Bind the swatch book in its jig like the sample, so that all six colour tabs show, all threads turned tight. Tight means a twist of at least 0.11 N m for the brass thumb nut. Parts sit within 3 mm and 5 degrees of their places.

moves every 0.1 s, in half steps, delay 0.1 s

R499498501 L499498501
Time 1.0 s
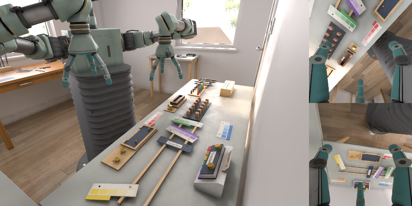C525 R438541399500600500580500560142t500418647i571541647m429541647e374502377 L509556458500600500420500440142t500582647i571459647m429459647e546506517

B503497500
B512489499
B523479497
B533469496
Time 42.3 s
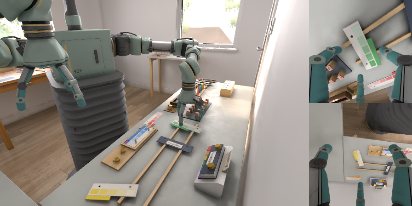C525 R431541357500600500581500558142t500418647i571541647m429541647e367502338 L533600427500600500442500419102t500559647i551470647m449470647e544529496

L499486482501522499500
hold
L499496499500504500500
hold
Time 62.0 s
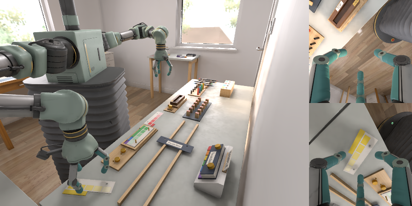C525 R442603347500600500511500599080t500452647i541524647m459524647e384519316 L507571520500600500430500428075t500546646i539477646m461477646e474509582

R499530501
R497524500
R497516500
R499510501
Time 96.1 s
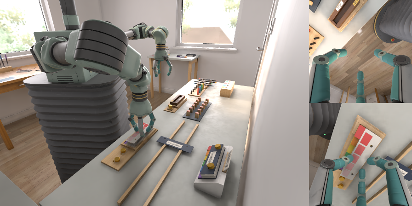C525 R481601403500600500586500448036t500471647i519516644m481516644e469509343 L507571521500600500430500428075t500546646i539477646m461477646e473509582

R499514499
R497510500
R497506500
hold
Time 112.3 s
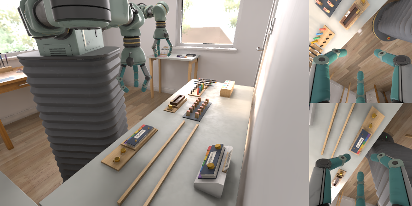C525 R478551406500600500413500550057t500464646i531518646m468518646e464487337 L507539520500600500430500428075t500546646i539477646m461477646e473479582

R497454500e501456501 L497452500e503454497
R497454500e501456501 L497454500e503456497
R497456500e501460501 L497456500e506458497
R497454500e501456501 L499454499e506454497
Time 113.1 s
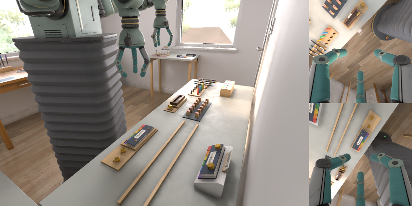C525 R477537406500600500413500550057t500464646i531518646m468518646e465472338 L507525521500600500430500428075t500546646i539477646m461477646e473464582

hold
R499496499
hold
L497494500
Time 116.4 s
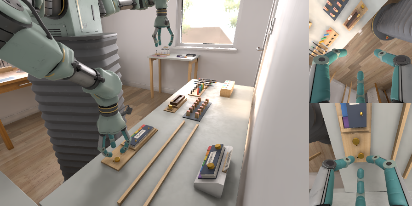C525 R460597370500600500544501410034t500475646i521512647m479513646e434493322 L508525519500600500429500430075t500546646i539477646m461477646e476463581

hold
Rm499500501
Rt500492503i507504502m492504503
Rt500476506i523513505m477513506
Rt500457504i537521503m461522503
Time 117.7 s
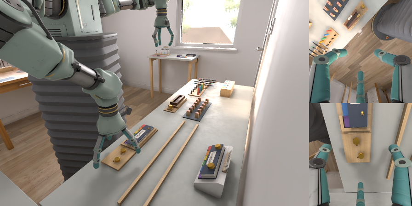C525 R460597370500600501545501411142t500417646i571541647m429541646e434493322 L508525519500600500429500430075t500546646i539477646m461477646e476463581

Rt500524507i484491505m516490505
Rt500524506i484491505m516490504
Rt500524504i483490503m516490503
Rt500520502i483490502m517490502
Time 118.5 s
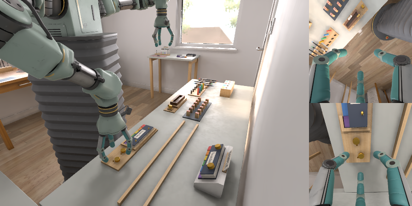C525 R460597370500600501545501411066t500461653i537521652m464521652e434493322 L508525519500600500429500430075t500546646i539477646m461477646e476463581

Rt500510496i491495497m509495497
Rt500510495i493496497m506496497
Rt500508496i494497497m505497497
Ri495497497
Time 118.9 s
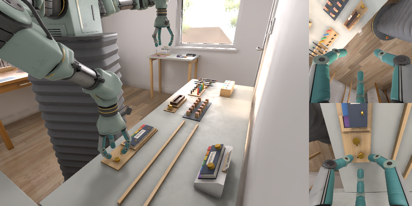C525 R460597370500600501545501411040t500473648i525515649m476514649e434493322 L508525519500600500429500430075t500546646i539477646m461477646e476463581

R499500501t500491497i508505495m491505495
R500510500499500499500t500490492i505503485m495503485
R503524500t500494487m495503486
R501536499t500501489i499499490m501500490
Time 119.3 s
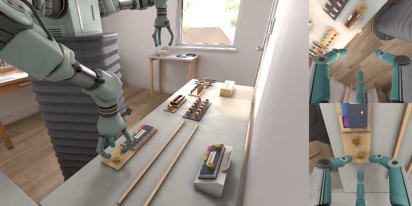C525 R460598370500600500546500411047t500467642i527515639m474515639e434494322 L508525519500600500429500430075t500546646i539477646m461477646e476463581

R500540500t500506493i494497496m505497497
R500540500i497499499m505497499
R499536501t500504499i495497500m505497500
R499530501t500501501i499499500m501499500
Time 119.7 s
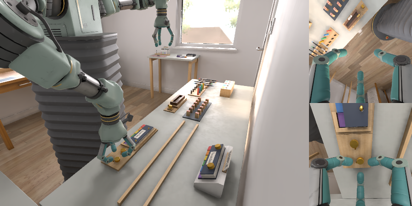C525 R460606370500600500545500411038t500472633i523514633m478513633e436498324 L508525519500600500429500430075t500546646i539477646m461477646e476463581

R497526500t500499500i492495497m507496497
R499518501t500503500i499499500m501500500
R497512500t500505497i495497497m505497497
Rt500503499i502501501m498501501
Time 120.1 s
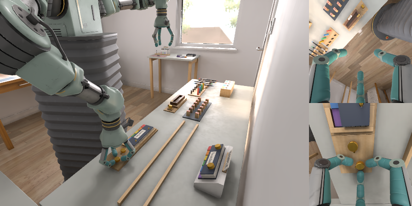C525 R460610370500600500545500411031t500473633i519511632m482511631e438501325 L508525519500600500429500430075t500546646i539477646m461477646e476463581

Rm498501501
hold
hold
Rt500505500i496498500m504498500
hold
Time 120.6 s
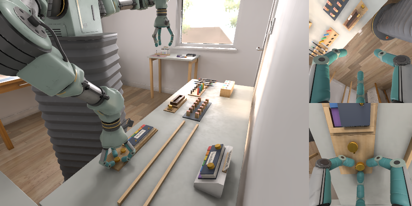C525 R460611370500600500546500411031t500476632i520512632m480512632e438502326 L508525519500600500429500430075t500546646i539477646m461477646e476463581

Rt500505500
Rt500504500i496498500m504497500
Ri496498500m504497500
Rt500503500i496498500
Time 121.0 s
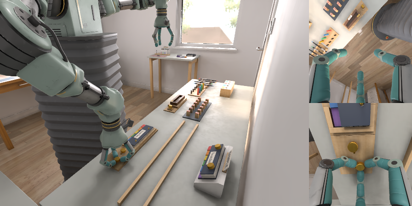C525 R460611370500600500546500411021t500482632i516509632m484509632e438502326 L508525519500600500429500430075t500546646i539477646m461477646e476463581

Rt500499500i500499500m501500500
Rt500501499i498498498m503499498
Rt500503497i495497496m505497496
Rt500505497i493496495m507496495
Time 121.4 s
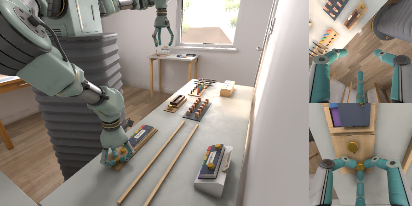C525 R460611370500600500545500411018t500482632i515508633m486508633e438502326 L508525519500600500429500430075t500546646i539477646m461477646e476463581

R499494501i493497496
R499488501i494497497
R499476501
R497464500
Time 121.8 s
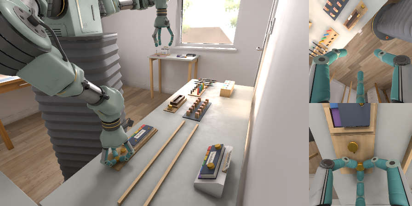C525 R460610370500600500545500411016t500483632i513508631m487507632e438502325 L508525519500600500429500430075t500546646i539477646m461477646e476463581

R501454504500494500500
R504450510499484501500
R515454527500460500500e523482506
R528466548500428500500e552490522
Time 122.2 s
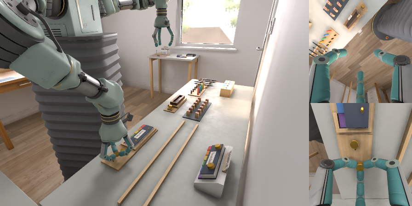C525 R461604370500600500548500412016t500483632i513507632m487507632e437498324 L508524519500600500429500430075t500546646i539477646m461477646e476463581

R540478567500400500500e575498536
R546490578499384501500e593506552
R547494582499378501500e600502562
R547498582500376500500e594506567
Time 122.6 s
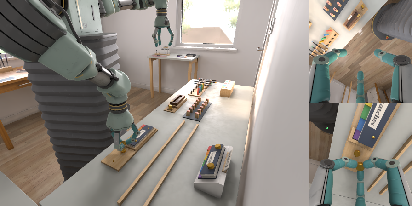C525 R467599380500600500585500447016t500483632i513507632m487507632e447497329 L508524519500600500429500430075t500546646i539477646m461477646e476463581

R547498582501376501500e593500572
R547498580501376501500e586498573
R547498580500376500500e587494583
R549498581500376500500e588482590
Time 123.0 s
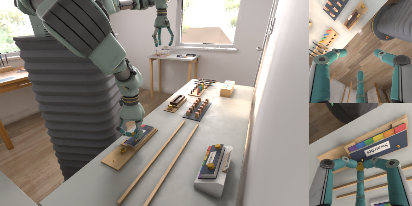C525 R475599394500600500598500517016t500483632i513507632m487507632e463497340 L508525519500600500429500430075t500546646i539477646m461477646e476463581

R547498580500378500500m505496497
R546498578500380500500
R538496567500396500500e571464601
R528496548500424500500e550470577
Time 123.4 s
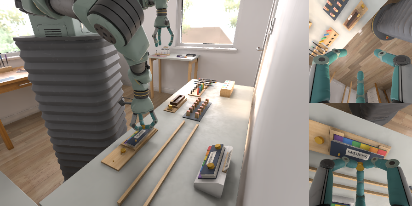C525 R484600408500600499562500579016t500483632i513507632m486507632e478493356 L508525519500600500429500430075t500546646i539477646m461477646e476463581

R515496527500456500500e529482550
Re513490521
hold
hold
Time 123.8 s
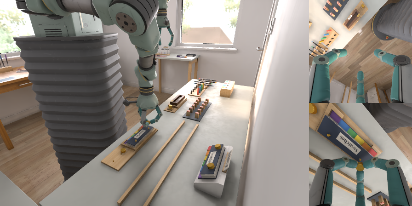C525 R488599414500600499531501595016t500483632i513507632m486507632e484489367 L509525519500600500429500430075t500546646i539477646m461477646e476463582

R497498500500500500500
R497498500
hold
hold
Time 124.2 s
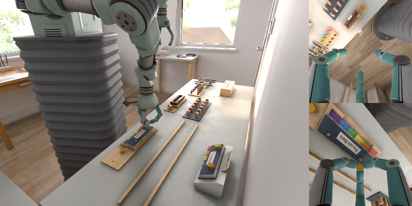C525 R488599414500600499530501595016t500483632i513507632m486507632e485489367 L508525519500600500429500430075t500546646i539477646m461477646e476463582

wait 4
R497498497
hold
hold
R497510500
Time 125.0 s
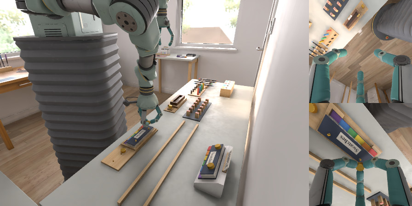C525 R488599414500600499531501595016t500483632i513507632m486507632e485489367 L508525519500600500429500430075t500546646i539477646m461477646e476463582

R497520500
R497526500501498501500
R499522499
R499516499
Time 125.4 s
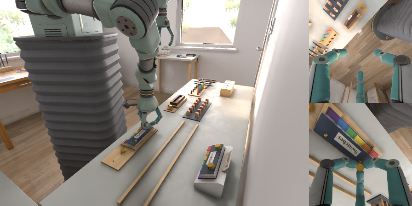C525 R488603414500600500530501595016t500483632i513507632m486507632e484491368 L508525519500600500429500430075t500546646i539477646m461477646e476463582

R499512499501500499500
R499508499
R497506500
hold
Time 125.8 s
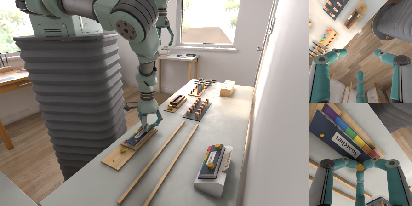C525 R488605414500600500530500595016t500483632i513507632m486507632e484494368 L508525519500600500429500430075t500546646i539477646m461477646e476463582

hold
hold
R497498497500522500500i495496497m507496496
R497498497500548500500t500505497i495496496
R497500497500584500500
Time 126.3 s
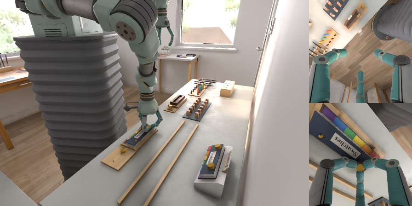C525 R488605414500600500536500593016t500483632i513507632m486507632e484494368 L508525519500600500429500430075t500546646i539477646m461477646e476463582

R497500497500614500500
R496500499500632500500
R496500499500640500500
R496500499500642500500
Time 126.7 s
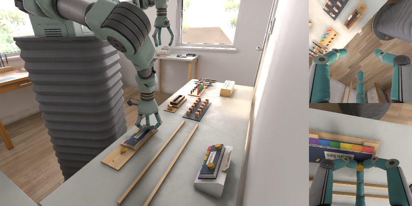C525 R488606414500600500585500552015t500484631i514507631m487507632e479500362 L508525519500600500429500430075t500546646i539477646m461477646e476463582

R496500499500644500500
R496500499499644499500
R494500500499642499500
R496500501500642500500
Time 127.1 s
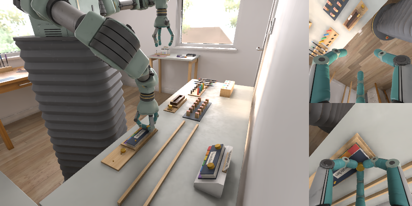C525 R488606414500600500596500471015t500484631i514507631m487507632e473509357 L508525519500600500429500430075t500546646i539477646m461477646e476463582

R496500501500642500500
R497500500500642500500e458556491
R497500500499642499500
R497500500499642499500t500503498i493497496
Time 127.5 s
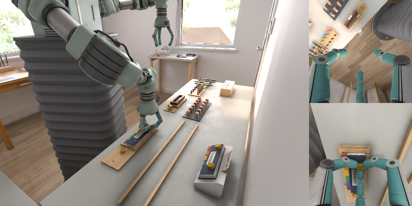C525 R488606414500600500542500409015t500484631i514507631m487507632e466517354 L508525519500600500429500430075t500546646i539477646m461477646e476463582

R499500501499644499500
R499500501500644500500
R499500501500642500500
R499500501500642500500
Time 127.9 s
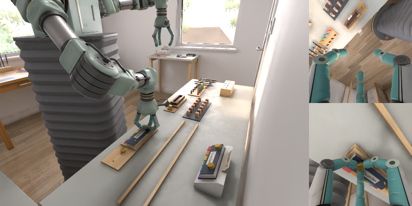C525 R488606414499600500459500409015t500484631i514507631m487507632e459525354 L508525519500600500429500430075t500546646i539477646m461477646e476463581

R499500501499642499500
R499500501499642499500
R497500500499642499500e479528510
R497500500499642499500e491512506
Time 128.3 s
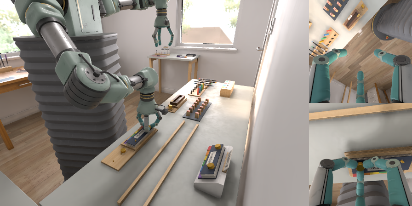C525 R488606414500600500405500469015t500484631i514507631m487507632e452533355 L508525519500600500429500430075t500546646i539477646m461477646e476463581

R497500500500644500500i493498497m506495496e501502504
R500500500500644500500e501500504
R499500499500644500500e501500504
R499498499500642500500e503500503
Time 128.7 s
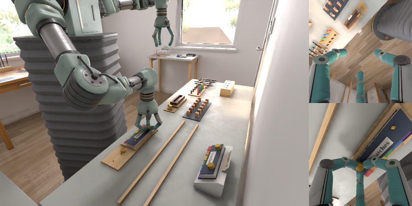C525 R488606414500600500414500551015t500483631i513507631m486506632e451534355 L509525519500600500429500430075t500546646i539477646m461477646e476463581

R499500499500642500500e503500503
R499500499500642500500e503502503
R499500499499642501500e503502503
R497500500499644501500e503502503
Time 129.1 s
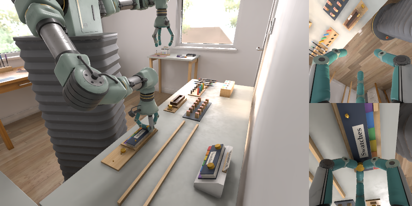C525 R488606414500600500481500598015t500483631i513507631m486506632e451534355 L508525519500600500429500430075t500546646i539477646m461477646e476463581

R496498499499640501500e503500503
R496498499500618500500e501500501
R496500499500588500500e500500503
R496500499500552500500
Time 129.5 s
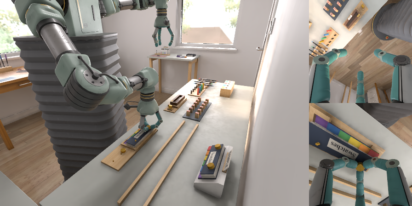C525 R488606414500600500555500584015t500483631i513507631m486506632e451534355 L509525519500600500429500430075t500546646i539477646m461477646e476463581

hold
hold
hold
hold
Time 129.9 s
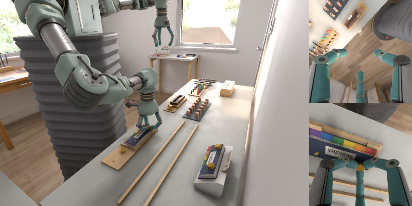C525 R488606414500600500568500573015t500484631i513508631m486506632e451535355 L508525519500600500429500430075t500546646i539477646m461477646e476463581

R496498499t500502499i497498498m504498497
R496496499500494500500t500501500i499500500m501500500
R496496499500476500500t500498500i501501500m499501500
R497498500500454500500t500497500i502501500m498501500
R497498500501418499500
R497498500501388499500t500499500
